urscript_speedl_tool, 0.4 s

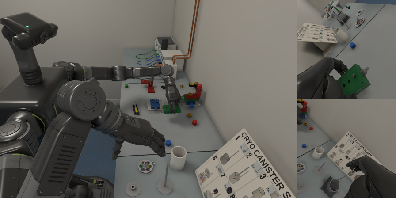R -24 388 318, 0 100 0, 96 0 28, 96, tips 15 -12 123, 21 106 124, 4 106 125, -13 107 122, -28 104 102. L 148 655 851, 18 98 2, -10 0 99, 52, tips 15 -12 124, 24 -80 125, 6 -80 125, -10 -42 56, -22 -41 51. Base. Camera 746, 1 57 82, 100 -2 0

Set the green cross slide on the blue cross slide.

speedl(in_tool([0.002, 0.001, 0.000, 0.00, 0.00, 0.00]), a=5) # right
rq_move(0) # right
set_thumb([0.000, 0.000, 0.000]) # right
set_index([0.000, 0.000, 0.000]) # right
set_middle([0.000, 0.000, 0.000]) # right
set_ring([0.000, 0.000, 0.000]) # right
set_little([0.000, 0.000, 0.000]) # right
speedl(in_tool([0.099, 0.217, -0.067, 0.01, 0.01, 0.02]), a=5) # left
rq_move(155) # left
set_thumb([0.000, 0.000, 0.000]) # left
set_index([0.000, 0.000, 0.000]) # left
set_middle([0.000, 0.000, 0.000]) # left
set_ring([0.000, 0.000, 0.000]) # left
set_little([0.000, 0.000, 0.000]) # left
set_base([0.000, 0.000, 0.000])
